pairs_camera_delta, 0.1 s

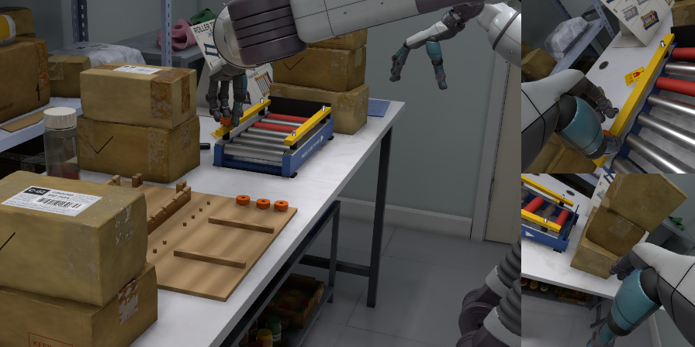R 435 -260 2070, -3 94 34, -80 -23 55, 119, tips 21 -14 152, 30 130 154, 6 130 155. L -82 -143 1857, -2 94 34, 57 29 -77, 34, tips 24 -29 154, 33 -82 154, 9 -85 155. Base. Camera 617, 3 -94 -34

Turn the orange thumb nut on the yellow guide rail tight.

R: position x=-1 y=+0 z=-2 rotation rx=+0.1 ry=+0.0 rz=+0.0 thumb thumb_x=+0 thumb_y=+0 thumb_z=+0 index index_x=+0 index_y=+0 index_z=+0 middle middle_x=+0 middle_y=+0 middle_z=+0 | L: position x=-17 y=+10 z=-28 rotation rx=+0.3 ry=-0.1 rz=+0.0 grip=-2 thumb thumb_x=-2 thumb_y=-3 thumb_z=+0 index index_x=+1 index_y=-2 index_z=+0 middle middle_x=+0 middle_y=+0 middle_z=+0
